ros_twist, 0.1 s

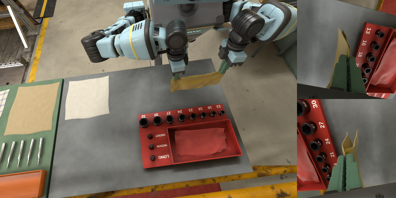R 459 -104 210, 14 6 -99, -99 0 -14, 2. L 458 105 211, 16 -5 -98, 99 0 17, 3. Base. Camera 806 -236 775, -42 0 -91, 12 99 -6

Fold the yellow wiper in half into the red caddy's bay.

right_twist: {linear: {x: 0.080, y: -0.006, z: 0.009}, angular: {x: 0.01, y: -0.08, z: 0.00}}
right_gripper: {position: 0.000}
left_twist: {linear: {x: 0.080, y: -0.006, z: 0.010}, angular: {x: 0.00, y: -0.09, z: 0.00}}
left_gripper: {position: 0.006}
cmd_vel: {linear: {x: 0.000, y: 0.000}, angular: {z: 0.00}}
